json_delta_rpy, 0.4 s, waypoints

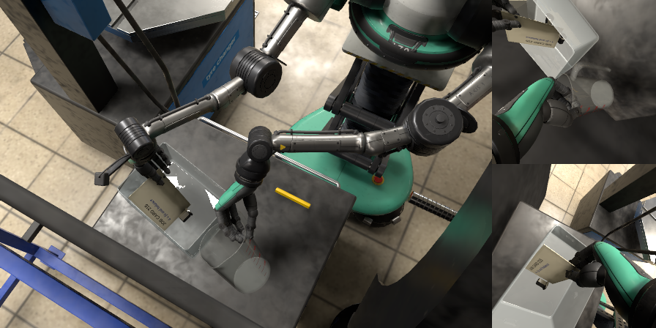R 618 -377 866, 4 49 -87, -22 -85 -48, 0, tips 19 43 125, 25 53 125, 4 53 125, -12 45 120, -27 51 109. L 644 -119 904, 60 61 -52, -28 77 57, 0, tips 18 -43 123, 21 -55 124, 2 -49 124, -12 -47 120, -28 -52 109. Camera 830 8 1826, -33 -21 -92, -48 88 -3

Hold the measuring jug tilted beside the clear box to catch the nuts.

{"right": {"position": {"x": 3.1, "y": 17.1, "z": -17.4}, "rotation": {"roll": 9.1, "pitch": -1.5, "yaw": -0.3}, "thumb": {"thumb_x": -0.8, "thumb_y": 26.3, "thumb_z": -12.3}, "index": {"index_x": -6.2, "index_y": -17.1, "index_z": -8.1}, "middle": {"middle_x": 0.7, "middle_y": -8.3, "middle_z": -4.3}, "little": {"little_x": 0.0, "little_y": -1.0, "little_z": 0.0}}, "left": {"position": {"x": -1.2, "y": -3.2, "z": -1.4}, "rotation": {"roll": 2.8, "pitch": -0.2, "yaw": 0.5}, "thumb": {"thumb_x": -6.8, "thumb_y": -33.9, "thumb_z": -20.9}, "index": {"index_x": -1.2, "index_y": 19.9, "index_z": -10.1}, "middle": {"middle_x": 3.0, "middle_y": 13.0, "middle_z": -8.0}, "ring": {"ring_x": 0.1, "ring_y": 0.2, "ring_z": 0.3}}}
